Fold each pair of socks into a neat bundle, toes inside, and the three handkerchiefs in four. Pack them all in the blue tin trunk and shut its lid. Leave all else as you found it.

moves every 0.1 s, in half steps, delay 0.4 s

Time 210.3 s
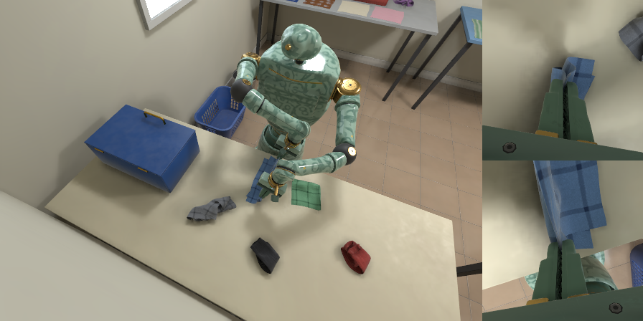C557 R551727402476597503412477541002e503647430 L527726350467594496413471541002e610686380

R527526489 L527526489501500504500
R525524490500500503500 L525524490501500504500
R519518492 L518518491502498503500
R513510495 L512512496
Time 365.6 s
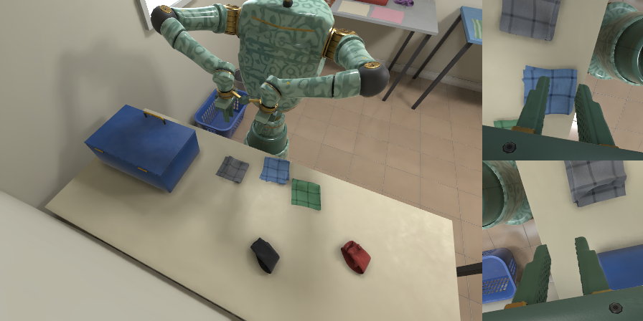C557 R488676421506600498458501409027e431595462 L522676405488599505542500591027e594597383

B508494500
B513490500
B517487500
B521485501
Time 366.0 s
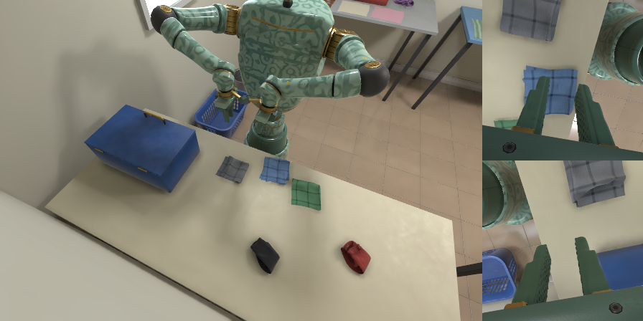C557 R488676420505600498458501409027e430595462 L521675404488599505542500591027e593597383

B523483501
B525481501
B525480500
B525481500
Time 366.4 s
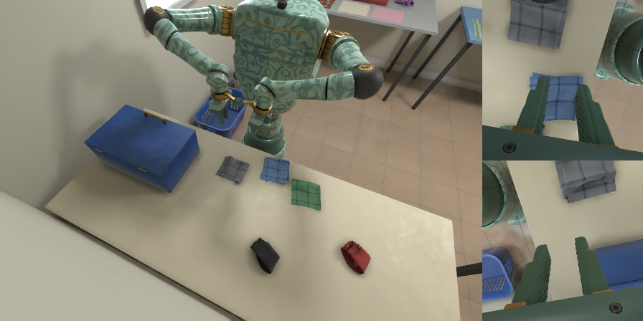C557 R480676416505600498458501409027e423595458 L514675400488599505542500591027e586597379

B524482500
B522483501
B520485501
B516488500
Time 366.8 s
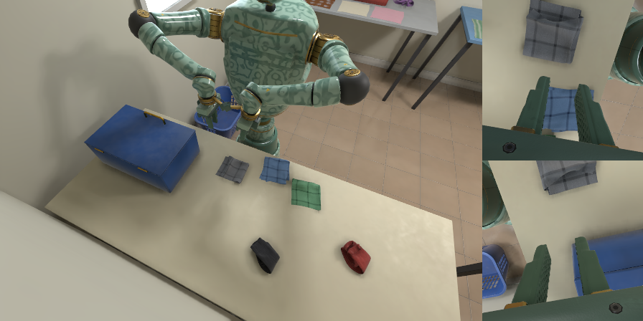C557 R468676410506600498458501409027e411595452 L502675394488599505542500591027e574597373

B512491500
B507494500
hold
hold
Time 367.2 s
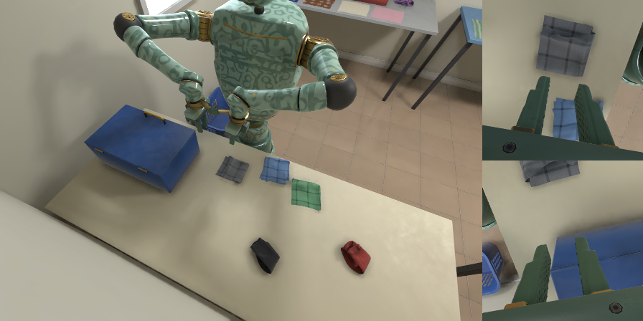C557 R460676405506600498458501409027e404595447 L493675389488599505542500591027e567597369

hold
hold
hold
R482494509503500500518 L513498487499500498500
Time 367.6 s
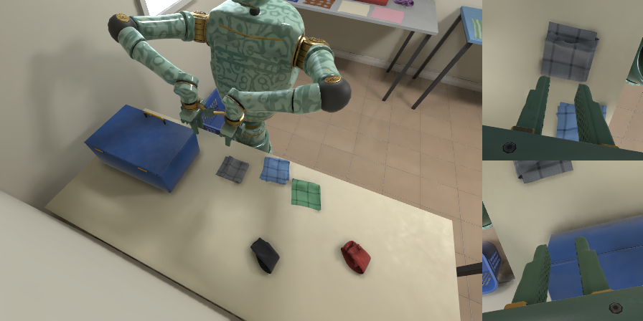C557 R457676404506600498458501409027e400595445 L491675388488599505542500591027e563597367

R465488520504500499500 L529494472495500497500
R447484529507500499500 L547492456492500496500
R434482536510500500500 L555494447491500495500
R427484537511500501500 L560496440489500493500
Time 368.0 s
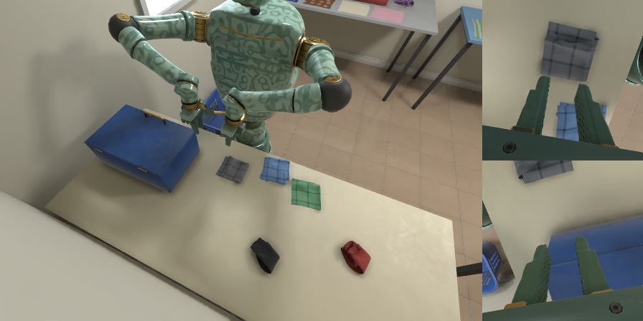C557 R456675405505600499458501409045e399594446 L492675387488599505542500591027e564597367

R427486537511500501500 L561496442489500493500
R427490537513500500500 L563496444491500492500
R429494535513500500500 L564498445491500492500
R429498535512500499500 L562502446494500495500
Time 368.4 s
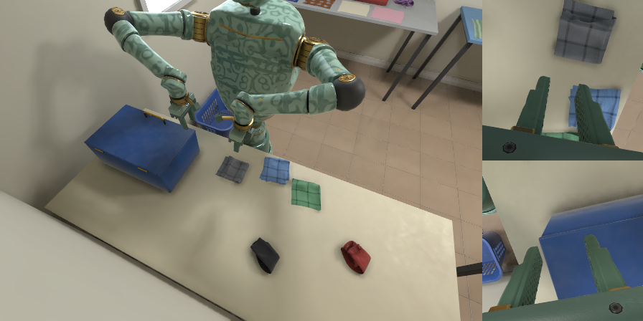C557 R445672410506600504458506409045e393594455 L501674378491600500542504591027e571596367

R430500534510500497500 L562504449496500498500
R432504533510500497500 L563510451
R432508533510500497500 L564514452
R432512533510500497500 L564518452
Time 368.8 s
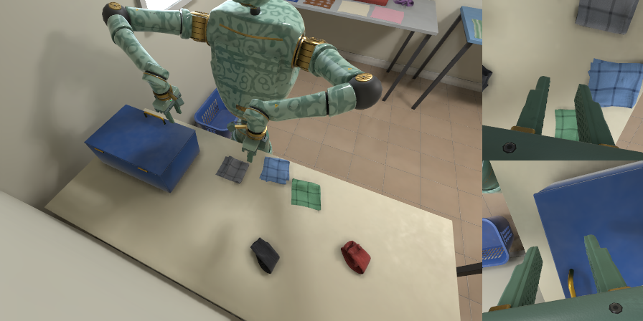C557 R428671419507599513458515410045e386595470 L515674364496600493542508590027e586597369

R433516532510500497500 L564522452
R436520532510500497500 L564528455
R438522531510500497500 L561530458e535518516
R450518524509500498500 L550524466
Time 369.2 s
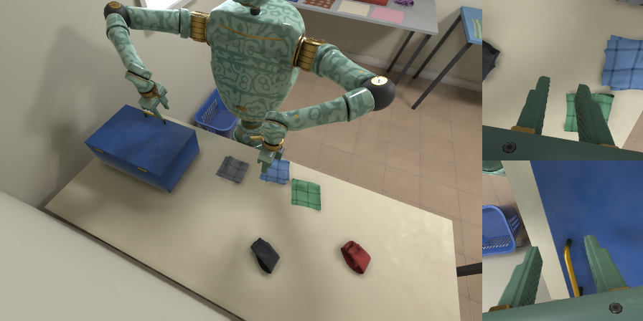C557 R413672426510597520459523412045e382599480 L528677354496600493542508590027e598602372

R465514517506500498500 L536516477
R482508509e497516505 L520508490
Re498510504
hold
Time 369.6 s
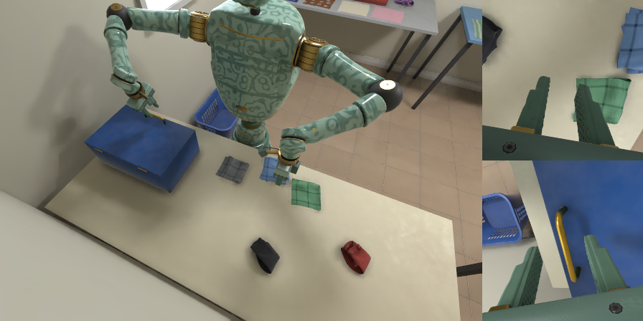C557 R402676432513596526460529413045e381602485 L540682346496600493542508590027e605605375

hold
L500500500
hold
R501502502500500500494
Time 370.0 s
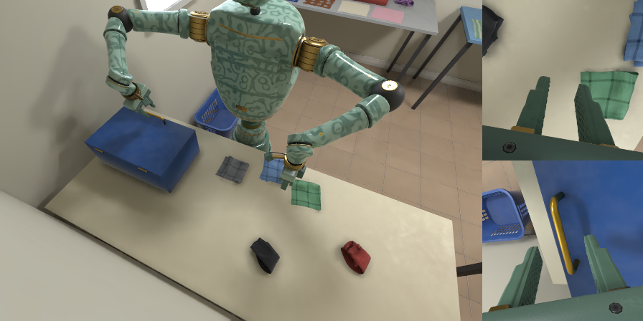C557 R399678433514595528460531414045e380605487 L543684344496600493542508590027e607607376

R502510506
R503520508500500500493
R503528510
R503532510
R503532510
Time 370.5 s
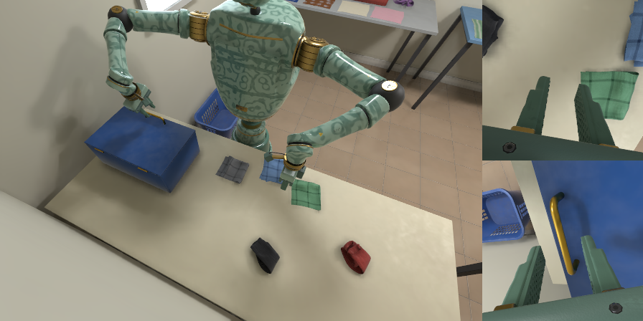C557 R399679434514595528460531414039e380605487 L543684344496600493542508590027e607607376

R504532512
R504532512
R504532512
R503532510
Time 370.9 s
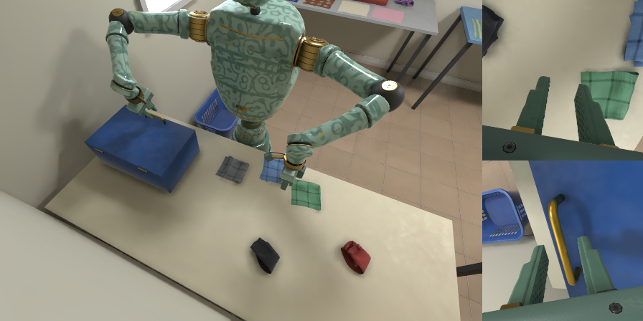C557 R399685436514595528460531414032e380608487 L543684344496600493542508590027e607607376

R502528509
R502522509
R502512506
hold
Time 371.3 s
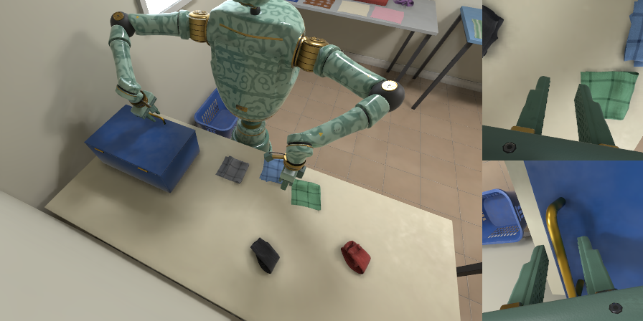C557 R400691438514595528460531414032e380610488 L543684344496600492542508590027e607607376

hold
R500500500
hold
R500500500500498500492
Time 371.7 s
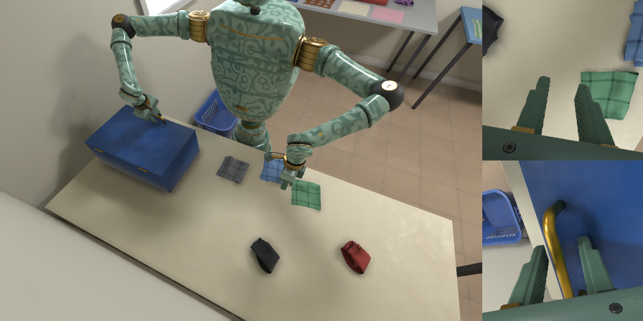C557 R400695439514595528460531414032e380613488 L543684344496600493542508590027e607607376

hold
R501500502500500500492
hold
R501498502500500500493
hold
R499500498500500500496
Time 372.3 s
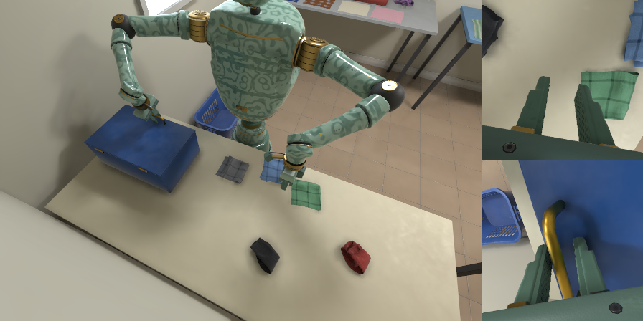C557 R400696439513595528460531414017e380613488 L543684344496600493542508590027e607607376

hold
R499500498500500500496
hold
hold
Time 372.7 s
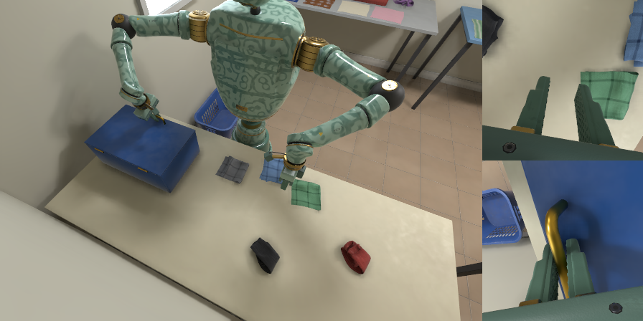C557 R401695440513595528460531414010e380613488 L543684344496600492542508590027e607607376

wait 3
R499496496498500501500
R499490496
R498482494497502502500
R497478492
R497476492497500502500
R497476492497500502500
R497476492
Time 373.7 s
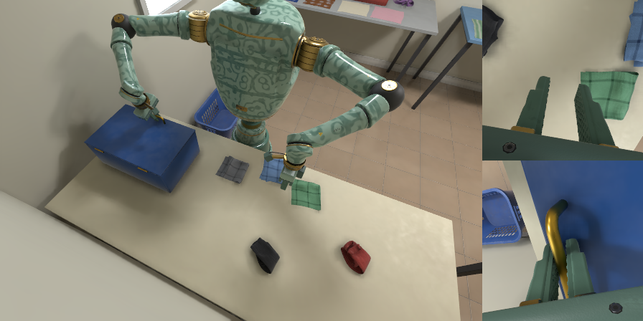C557 R401694439513595528461531413010e380612488 L543684344496600492542508590027e607607376

R497478492497500502500
R497478492
R497478492496500501500
R498482494
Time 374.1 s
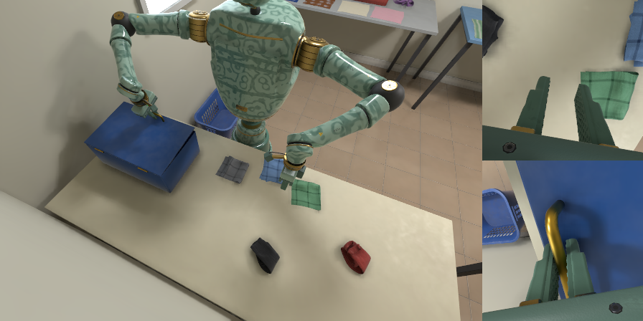C557 R400690438512596526460529413010e380611490 L543684344496600492542508590027e607607376

R499486496
R499490496498502501500
hold
hold
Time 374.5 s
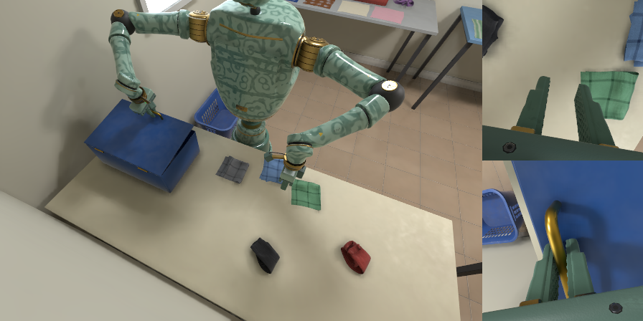C557 R400686437512596524460527412010e380610491 L543684344496600493542508590027e607607376

R500498500
hold
R504498499 B501499500
R510498500 B501496500
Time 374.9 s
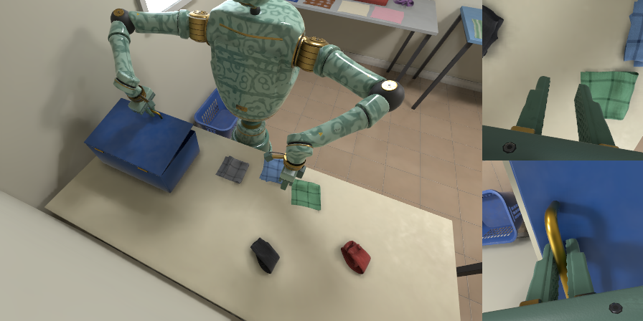C557 R399685437511596524460526412010e380609491 L543684344496600492542508590027e607607376

R516498498 B502493500
R522498498500500500500 B504491500
R527498499 B505489500
R530498497 B505487499
R532498495 B505487500
R532498498e502490483 B506487500
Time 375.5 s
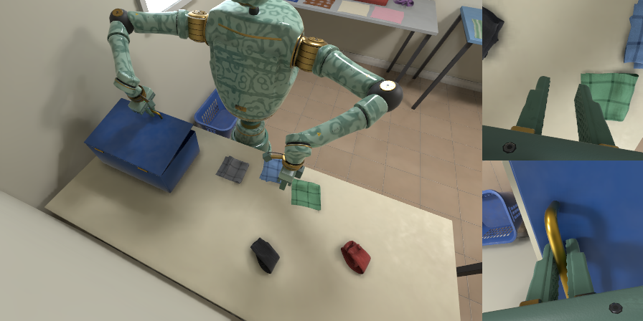C557 R399685437511597524459526412010e377609490 L541684344496600492542508590027e604607376

R532498498 B506486500
R530496497 B505487499
R528496496 B504488500
R523498497 B504490500
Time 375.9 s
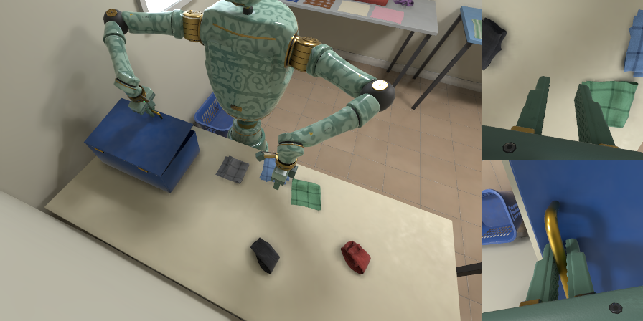C557 R399685437511597524460526412010e373609489 L536684344496600492542508590027e600607377

R517498499 B503493500
R512498499 B502496499
hold
hold
